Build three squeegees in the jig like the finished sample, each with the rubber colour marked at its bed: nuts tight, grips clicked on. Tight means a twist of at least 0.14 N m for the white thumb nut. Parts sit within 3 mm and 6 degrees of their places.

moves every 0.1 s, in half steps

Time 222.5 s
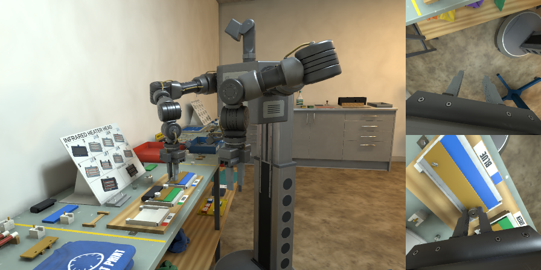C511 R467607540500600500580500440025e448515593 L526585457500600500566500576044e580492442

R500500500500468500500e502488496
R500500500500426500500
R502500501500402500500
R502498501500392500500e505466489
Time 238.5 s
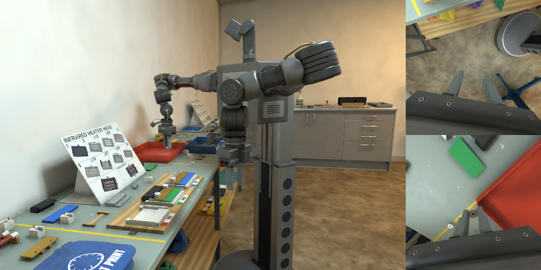C511 R448595636499600500424499566020e436503693 L526585457500600500566500576044e580493442

R534500390498426499500e451484360
R540500388498426499500e461482353
R540498391500426500500e473492357
R542498392500426500500e485496358
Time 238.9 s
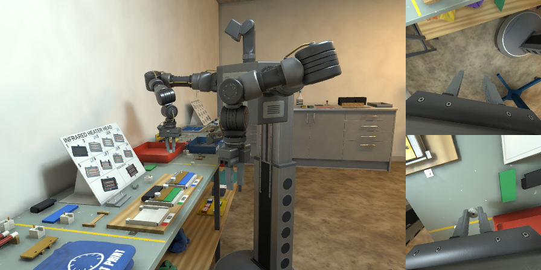C511 R456595613499600500402499517020e428500663 L526585457500600500566500576044e580493442

R542500392501426498500
R542500392499426497500
R543500390498426499500
R542500392497426501500
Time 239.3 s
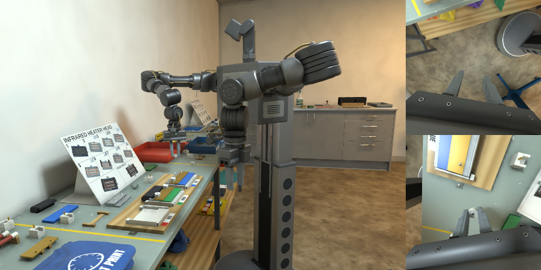C511 R464595590500600500406500465020e428500635 L526585457500600500566500576044e580493442

R542498392500428500500
R540502397500430500500
R532518418500438500500e535510412
R524536440498448499500e527520438
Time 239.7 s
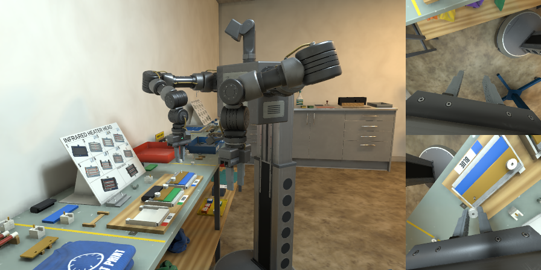C511 R472597571500600501433501426020e435501613 L526585457500600500566500576044e580493442

R512542470498466499500
R502536492498482499500
R499522502
R499508502499498502500
